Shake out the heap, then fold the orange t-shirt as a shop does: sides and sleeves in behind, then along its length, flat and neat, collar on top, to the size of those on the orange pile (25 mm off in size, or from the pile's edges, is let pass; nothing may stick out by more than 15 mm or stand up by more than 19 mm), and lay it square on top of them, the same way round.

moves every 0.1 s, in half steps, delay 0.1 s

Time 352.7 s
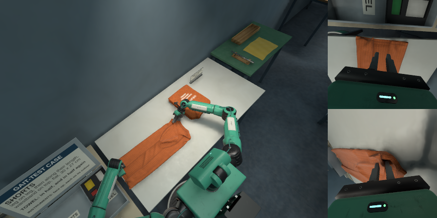C555 R507848453454579460560561552018e616790435 L409824333494600507440491580022e404754239

R526466502518486492500
R525468493521484492500
R524474486522480491500
R522480482519476491500
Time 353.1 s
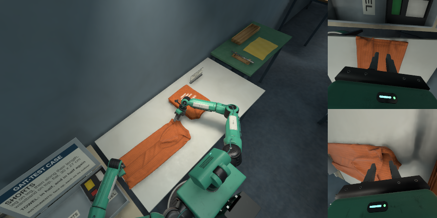C555 R512841453463587468556549567040e620784436 L409824333494600507440491580022e404754239

R520484478518476489500
R522486474518476489500
R520488470519478491500
R518490465518478492500
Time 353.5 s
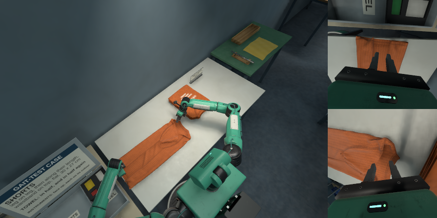C555 R517838448475594476546533582040e621781436 L409824333494600507440491580022e404754239

R516490465515480492500
R513494466514482491500
R510496466512484492500
R509496470510486495500
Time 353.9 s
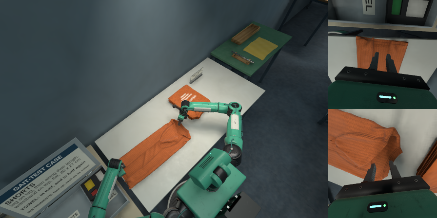C555 R520837441484597485534520592040e621779436 L409824333494600507440491580022e404754239

R506498479507490498500
R502498486504496498500
R501498493501498499500
hold
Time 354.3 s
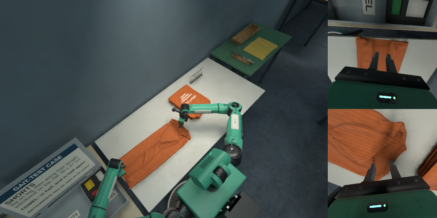C555 R521837437486598489529515594040e621779436 L409824333494600507440491580022e404754239

hold
R497498500500504500480
R490498505501506499500
R481500509501510496500
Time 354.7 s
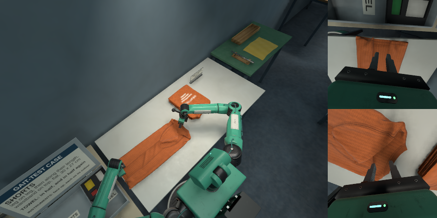C555 R520837437487598489531515594022e620779437 L409824333494600507440491580022e404754239

R472502512503514494500
R465502517503518494500
R461502521504522493500
R460504526504526490500
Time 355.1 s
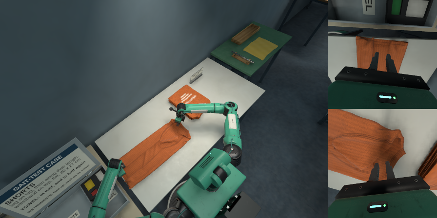C555 R513838441490599492542512590020e610781439 L409824333494600507440491580022e404754239

R459508530504526490500
R457512534505528491500e435502505
R458518537507528493500e436498504
R463524537507528493500e439504501
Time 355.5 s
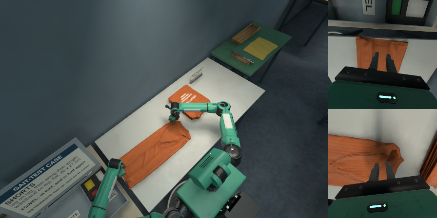C555 R503840448496600496561506579020e597781440 L409824333494600507440491580022e404754239

R473530532507526493500e448512498
R488536525504518496500e469518496
R502536518503508500500
R510532515
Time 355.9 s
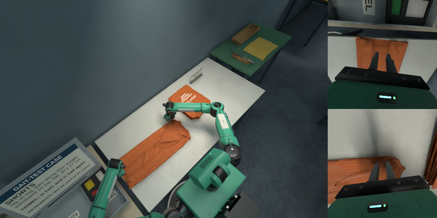C555 R498848455500600499573500568020e590784439 L409825333494600507440491580022e404754239

R515530511
R512522508
R507512504
hold
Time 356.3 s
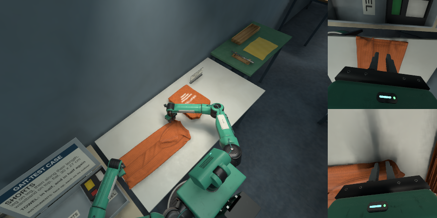C555 R500853457500600500573501568020e592786439 L409824333494600507440491580022e404754239

R503502500
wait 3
R501502499
R501504499
hold
R503506500
hold
hold
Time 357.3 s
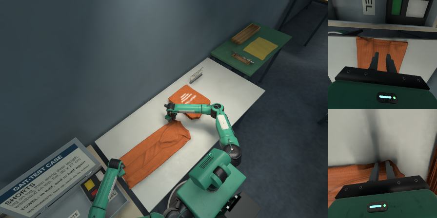C555 R500854457499600500573501568020e592786439 L409824333494600507440491580022e404754239

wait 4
R503506500501500499500
hold
hold
R503498500
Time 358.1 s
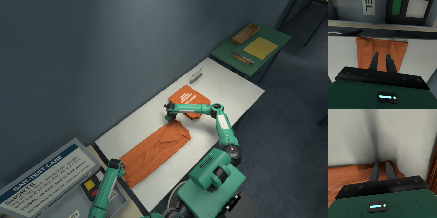C555 R500854457500600500573500568020e591786439 L409824333494600507440491580022e404754239

R503490500
R503476500
R504462498500502500500
R511454485
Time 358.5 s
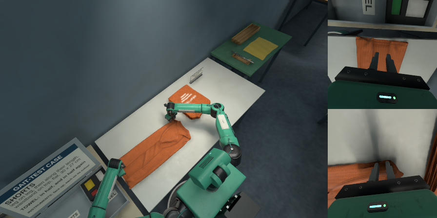C555 R501849458500600500574500568020e592784439 L409824333494600507440491580022e404754239

R519454468
R528460452
R535470442
R539482440
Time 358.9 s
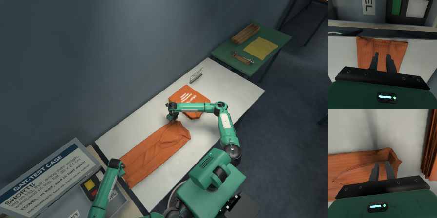C555 R506841448500600500574500568020e599781440 L409824333494600507440491580022e404754239

R539492440
R539498440
R542498440
R540498445
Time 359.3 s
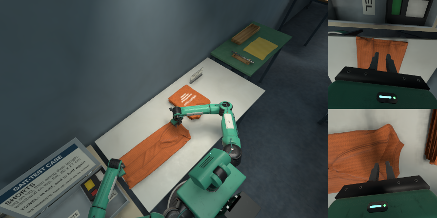C555 R515840435500600500574500568020e608781439 L409824333494600507440491580022e404754239

R538496448
R534498455
R528498461e518494498
R520498472
